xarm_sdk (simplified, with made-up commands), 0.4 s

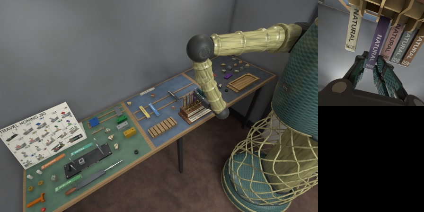R 529 -315 178, 53 -84 7, 85 53 0, 24. Base. Camera 714 568 954, 8 -70 -71, -99 0 -11
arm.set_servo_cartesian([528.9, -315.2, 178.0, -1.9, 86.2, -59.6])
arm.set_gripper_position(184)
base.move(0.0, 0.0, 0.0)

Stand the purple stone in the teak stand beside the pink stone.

arm.set_servo_cartesian([530.3, -317.2, 169.0, -0.6, 87.2, -58.3])
arm.set_gripper_position(121)
